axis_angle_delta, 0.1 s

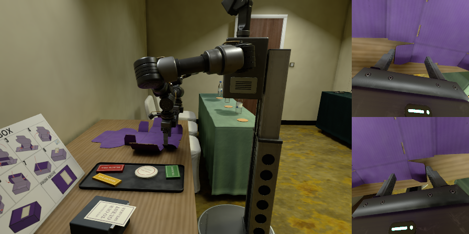R 419 -124 885, 4 16 -99, 4 -99 -16, 80. L 406 145 884, 4 -16 -99, 4 -99 16, 81. Base. Camera 146 1204 1299, 19 -95 -26, -98 -20 1

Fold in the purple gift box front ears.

right position: 0.1 -1.5 -1.7; rotation: 0.98 0.21 0.00 2.5; gripper: 8.0
left position: 0.0 1.4 -1.7; rotation: -1.00 -0.06 0.00 2.8; gripper: 8.0
base: 0.0 0.0 0.0
